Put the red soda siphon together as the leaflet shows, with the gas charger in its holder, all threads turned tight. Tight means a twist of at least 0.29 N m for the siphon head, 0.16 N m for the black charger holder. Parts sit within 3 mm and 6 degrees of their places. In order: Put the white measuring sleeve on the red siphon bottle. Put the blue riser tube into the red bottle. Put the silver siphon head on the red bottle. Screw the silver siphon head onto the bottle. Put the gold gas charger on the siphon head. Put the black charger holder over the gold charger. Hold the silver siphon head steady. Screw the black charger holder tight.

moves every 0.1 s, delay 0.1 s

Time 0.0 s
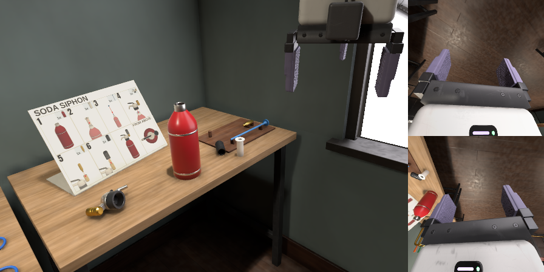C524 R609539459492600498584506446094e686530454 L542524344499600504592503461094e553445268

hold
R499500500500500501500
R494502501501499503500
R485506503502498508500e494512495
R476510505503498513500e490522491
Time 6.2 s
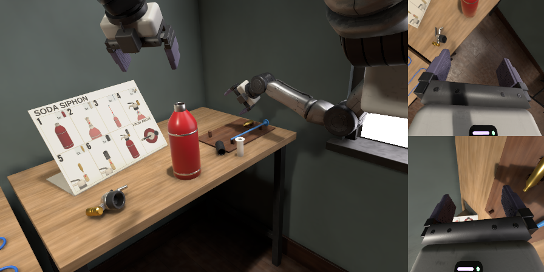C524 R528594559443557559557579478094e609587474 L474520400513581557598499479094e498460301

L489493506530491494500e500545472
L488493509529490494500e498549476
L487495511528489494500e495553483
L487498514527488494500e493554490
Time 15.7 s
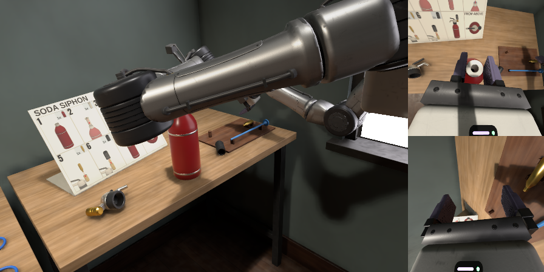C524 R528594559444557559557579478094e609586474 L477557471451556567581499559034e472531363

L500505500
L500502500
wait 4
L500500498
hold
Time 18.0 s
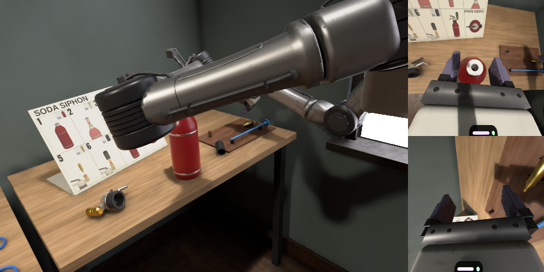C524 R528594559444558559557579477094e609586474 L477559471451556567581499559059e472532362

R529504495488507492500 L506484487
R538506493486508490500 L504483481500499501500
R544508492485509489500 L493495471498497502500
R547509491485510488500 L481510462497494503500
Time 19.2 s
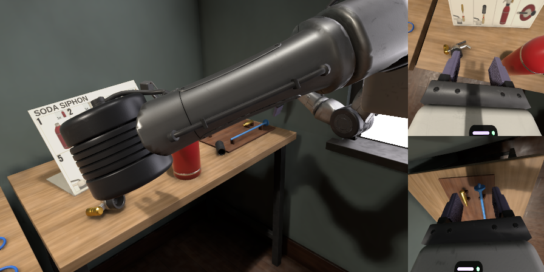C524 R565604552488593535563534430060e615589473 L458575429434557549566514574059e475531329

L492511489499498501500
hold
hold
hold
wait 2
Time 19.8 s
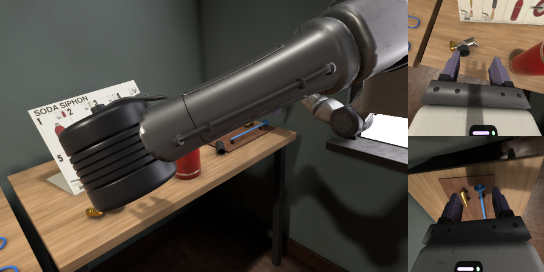C524 R565604552488593534563534430060e614589473 L455579425432557547564516575059e476532325

hold
L500500501
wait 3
R499506501500500500486e504501501
R499513502
R498520505501500500500
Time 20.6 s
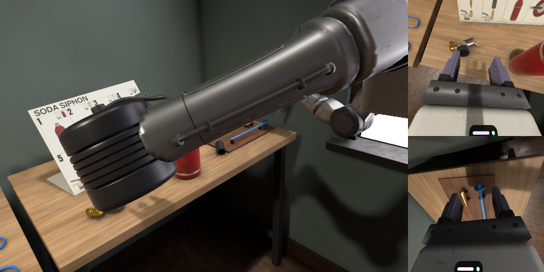C524 R565605553488593534563534430060e615589474 L455579425432557547564516575059e476532325

R497525506
R497525506 L500499500
R499521505
R500514504
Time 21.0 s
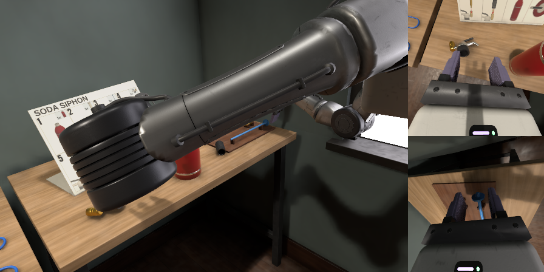C524 R564615555488593535563534430046e615589473 L455579425432557547564516575059e476532325

R500508502500500501478
R499503501
R499502500
hold
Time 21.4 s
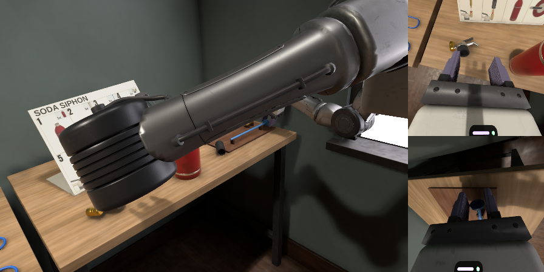C524 R564619556487593535563535430029e616589474 L455578425432557547564516575059e476532325

R500501500
R500501500500500499494
hold
hold
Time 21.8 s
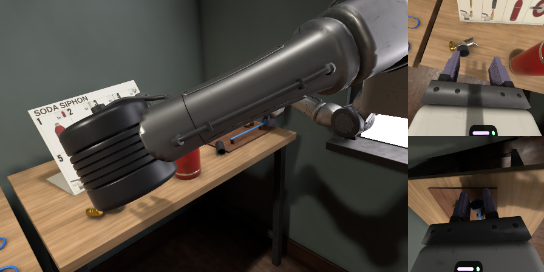C524 R564619556488593535563534430027e615589474 L455578425432557547564516575059e476532325

R500495500
R500489499
R499478499500499501500
R497470498500497501500
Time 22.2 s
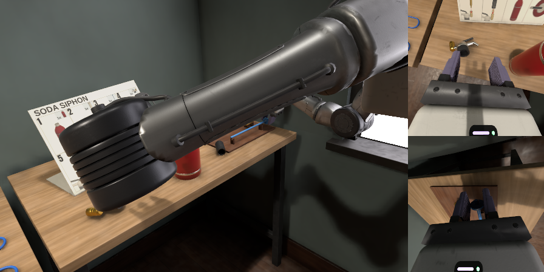C524 R564616556488593535563534431027e615589474 L455579425432557547564516575059e476532325

R489465491501490503500
R480463483501483505500
R474463477501479506500e499499501
R472463474502477507500
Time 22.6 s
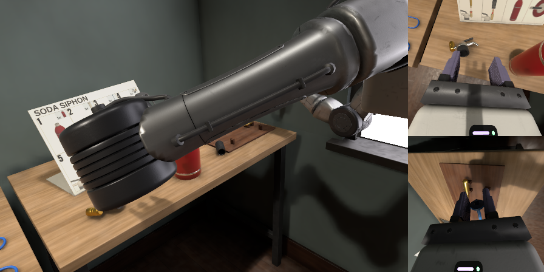C524 R558600550476591533573539444027e614588474 L455578425432557547564516575059e476532325

R472463474503476507500
R471463474503475508500
R470463473504475509500
R470463473506476509500
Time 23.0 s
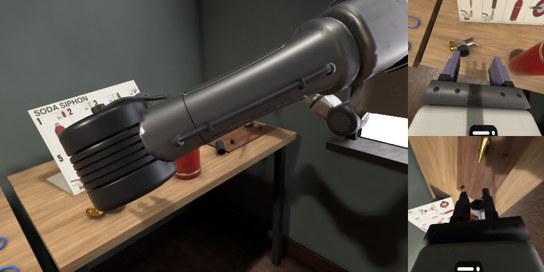C524 R546583539456586525583550475027e612587475 L455578425432557547564516575059e476532325

R471463473507477509500
R471463473508477510500
R471463474509478511500
R472464474509479511500
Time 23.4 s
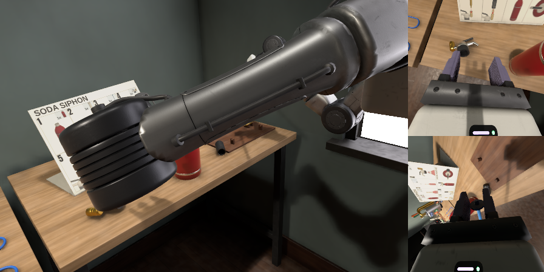C524 R533567526437576515578562510027e607585475 L455578425432557547564516575059e476532325

R472464473510480511500
R472464473511480512500
R472464473512481513500
R473464474513482513500
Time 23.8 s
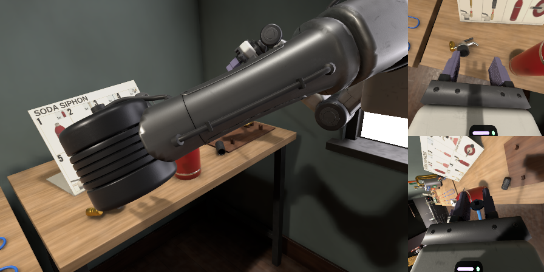C524 R521551514422562504558570542027e602582476 L455578425432557547564516575059e476532325

R473465474514483513500
R472465473514483514500
R473465473514484515500
R474465473515486516500
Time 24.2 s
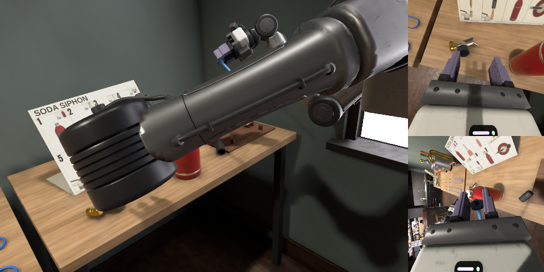C524 R509536502411545493529568568027e596578477 L455578425432557547564516575059e476532325

R474465473515487516500
R473466473516488516500
R473466474516489517500
R474467474516490517500
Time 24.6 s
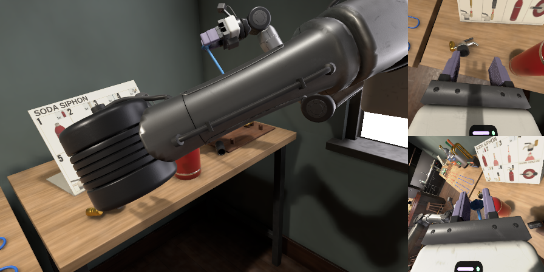C524 R498520490404524484499552585027e590574477 L455578425432557547564516575059e476532325

R475467473516491518500e483489495
R475467473517492518500e482488494
R474467473517493519500
R475468474516494519500 L500500500
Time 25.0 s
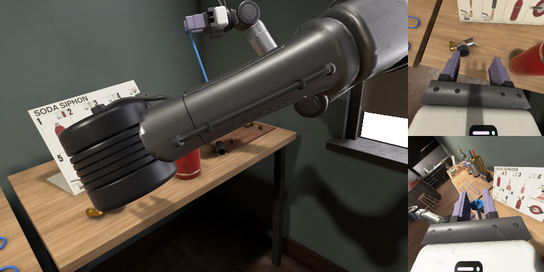C524 R487506478404503474476526593027e582569475 L455579425432557546564516575059e476532325

R478475477514496517500
R483484481511497514500
R490497488507498508500
R497508496
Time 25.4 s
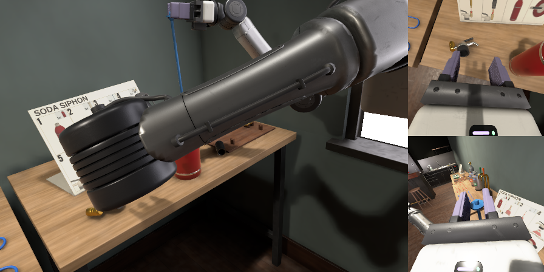C524 R478496468407486467466501594027e576563474 L455579425432557547564516575059e476532325

R500509500
hold
hold
hold
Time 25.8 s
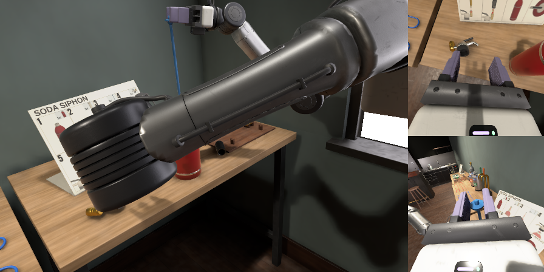C524 R478499468407486467466500594027e577564474 L455579425432557547564516575059e476532325

R500502501
R500505502499499501500
R500509502
R500513502
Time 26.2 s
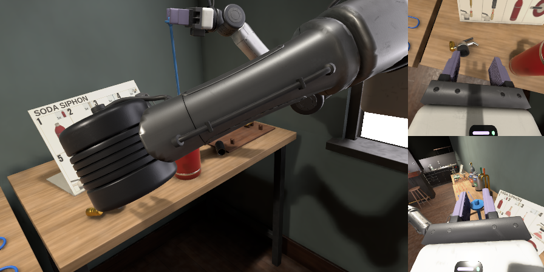C524 R478501468407485466466501594027e578565474 L455579425432557547564516575059e476532325

R500522501
R500531500
R500540500
R500545500e518520490
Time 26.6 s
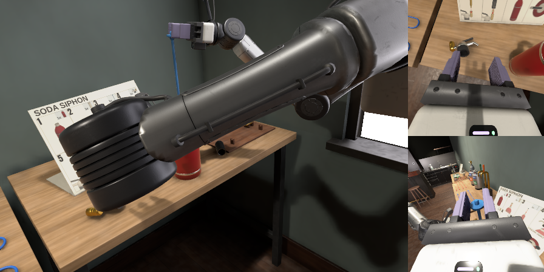C524 R477511469407484466466501594027e582569473 L455579425432557547564516575059e476532325

R500548500
R500547500
R500547500
R500547500
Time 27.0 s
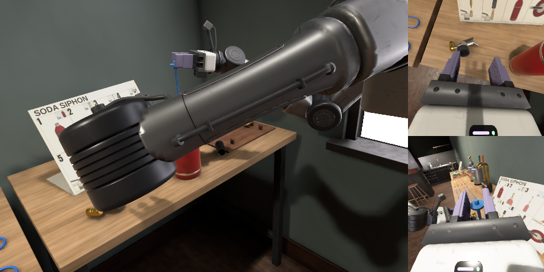C524 R477532469407484466466501594027e590578470 L455579425432557547564516575059e476532325

R500547500
R500543500
R500532500
R500521500
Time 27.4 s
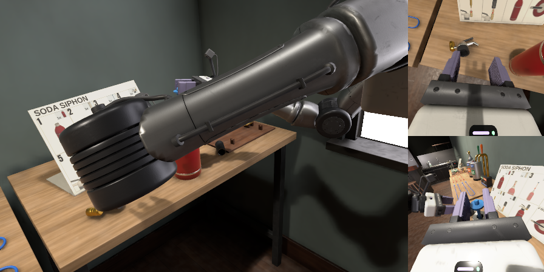C524 R478552469407484466466501594027e596583467 L455579425432557547564516575059e476532325

R500512500
R500507500
hold
hold
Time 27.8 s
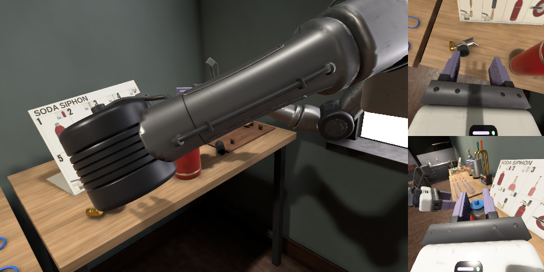C524 R478556469407485466466501594027e597584465 L455579425432557547564516575059e476532325

hold
R500500500500500500527
R500500500
hold
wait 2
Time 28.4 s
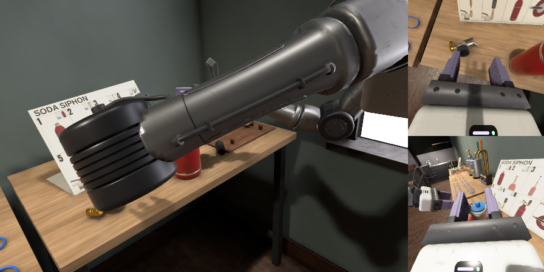C524 R478556469407485466466501594040e597584465 L455579425432557547564516575059e476532325

hold
hold
hold
hold
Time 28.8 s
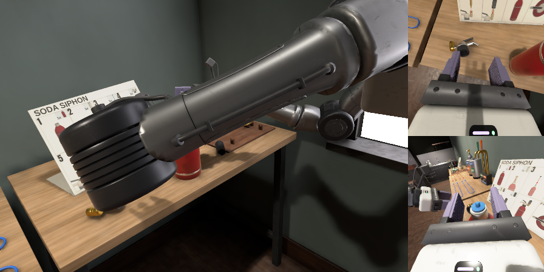C524 R478556469407485466466501594054e597584465 L455579425432557547564516575059e476532325

hold
R505497502 L497502500499499496511
R511495504 L492505501497498491500
R520494509500501499500 L487508502496496485500
R527494514501503498500e523509508 L484510501494495481500
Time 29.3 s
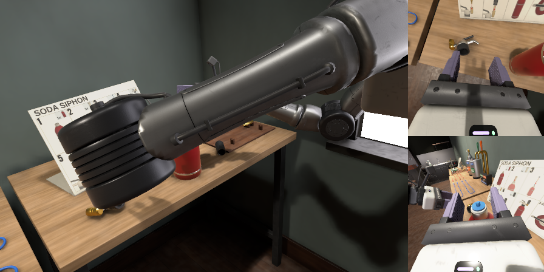C524 R480555470407485466466501594054e599585466 L453580425435562544564513576063e476531326

R532503523502507493500e529510509 L483512501493495479500
R534514530502511488500e532510508 L483513500493494479500
R534523534502513486500e532510504 L483514500492494480500
R534528534503513486500e529510499 L483516500492493480500
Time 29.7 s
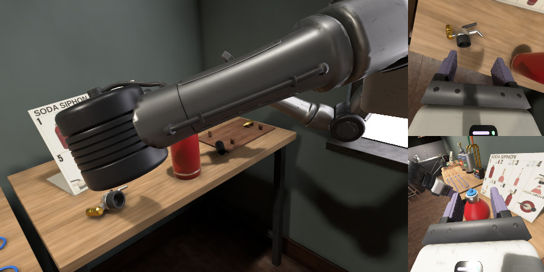C524 R493557479403495476476501597054e611589470 L446585425454582533560501580070e474528330

R532531531503512486500e527509496 L483517500491493480500
R530533529502511487500e525507495 L483517500490493480500
R525530525502509489500 L484518501490492481500
R519525520501507492500 L484520501490492482500
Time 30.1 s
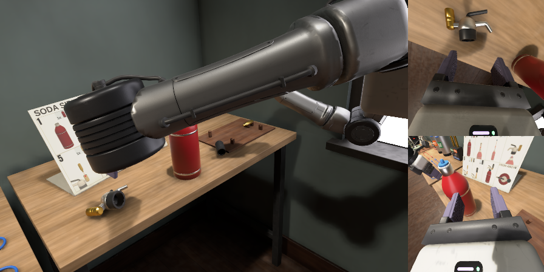C524 R507570494402516494494500600054e623593469 L438592425479596518550495586070e472529341

R511514511501504496500 L483521501489492482500
L484521500489492483500
L487517500491494487500
R499500500 L491512499493496491500
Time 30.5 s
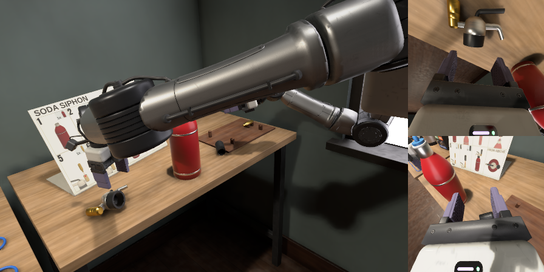C524 R512577499403524501501499600054e628594468 L431601425506600502538496592070e472533359

L496506499
L498502500499499499500
L499500499
hold
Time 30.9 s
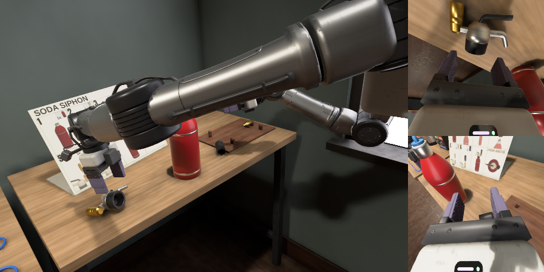C524 R512577499403524501501499600054e628594468 L429605425515599497534498594070e474535369

L500501500500500501497
L501506500500500501497
L502512499
L503521499
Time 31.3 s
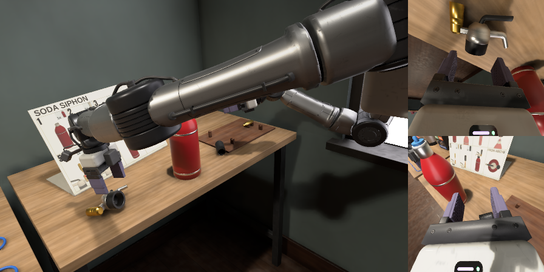C524 R512577499403524501501499600054e628594468 L429605425514599497534498594070e474536368

L503527499
L503527499
L502522499
L502514500
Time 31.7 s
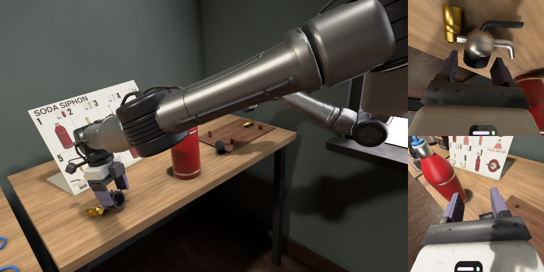C524 R512577499403524501501499600054e628594468 L430616425514599497534498594067e477541372

L501508500500500500475
L500504500
L500502500
hold
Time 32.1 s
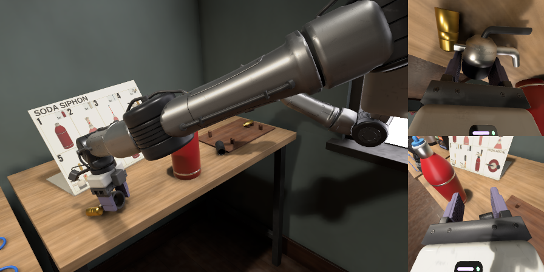C524 R512577499403524501501499600054e628594468 L431620425515599497534498594052e479543374

hold
L500495500
L500487500500500501500
L501474503502501502500e489484480
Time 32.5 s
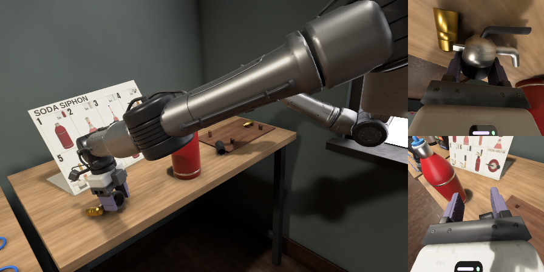C524 R512577499403524501501499600054e628594468 L431620425515599497534498594052e478543373

L504464505505502503500
L508458510510503506500
L513456514514505509500
L516455517516505511500
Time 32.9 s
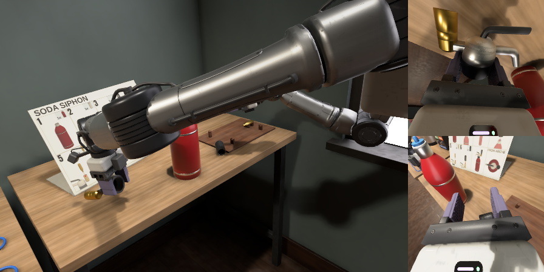C524 R512577499403524501501499600054e628594469 L433606427508600504537493593052e473536361

L516456518516505512500
L516458518516506512500
L516461518516506512500e498488477
L516463518515505513500e498488483
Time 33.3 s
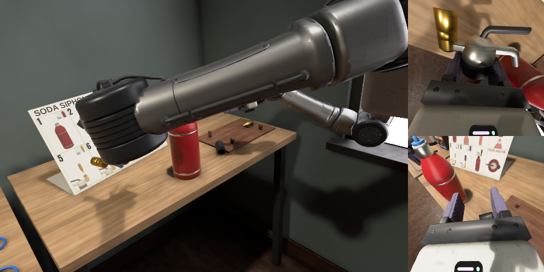C524 R512577499403524501501499600054e628594469 L440587435491596527547480586052e471530347

L516465517515505513500
L516468517515505513500
L516470517514504514500
L516472517514504515500
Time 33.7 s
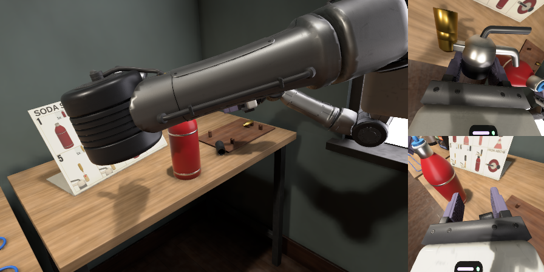C524 R512577499403524501501499600054e628594469 L447572443476584548558473577052e471526340

R500500500 L516473518514504515500
L516476517513504515500
L517479516513503515500
L517481516513502516500
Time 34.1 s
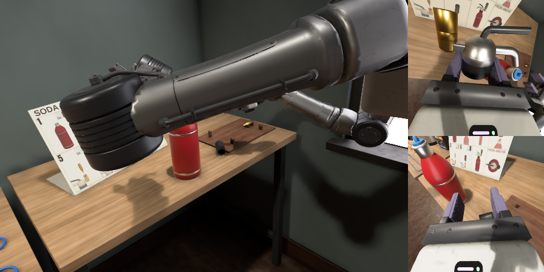C524 R512577499403524501501499600054e628594468 L454560450462566565569473567052e472527338

L517483516513502516500
L517484516513502516500
L516486516513501517500
L516490516512500517500
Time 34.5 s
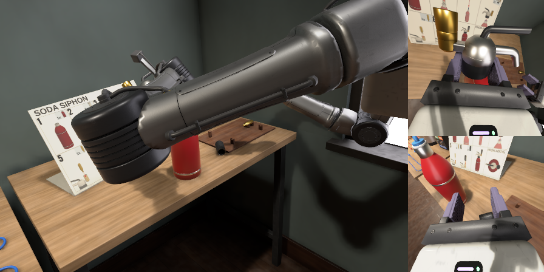C524 R512577499403524501501499600054e628594468 L461552457451541577577479560052e473534341

L517492515512500517500
L518494515512500517500
L518496515512499517500
L517498514512498517500
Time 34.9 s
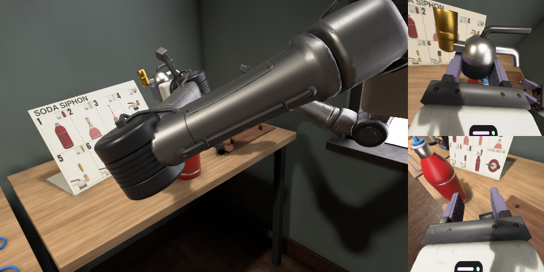C524 R512577499403524501501499600054e628594468 L469549464444513582581489557052e477545347

L517500513511498516500
L513507510509499513500
L509513507506499509500
L504514503
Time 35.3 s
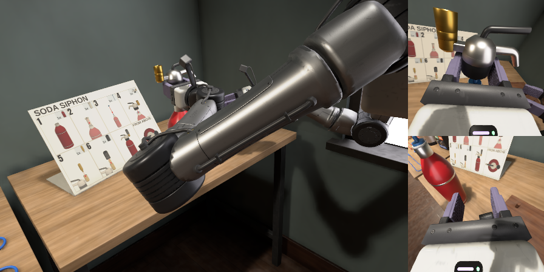C524 R512577499403524501501499600054e628594468 L476550470442488580581499559052e483556353

L501511501
L499506500
hold
hold
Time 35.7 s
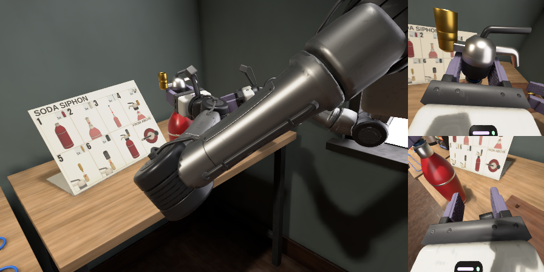C524 R512577499403524501501499600054e628594468 L477555471442484580581501559052e485560354

hold
hold
hold
L499500500
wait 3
L500500500
L501502501
L501504502
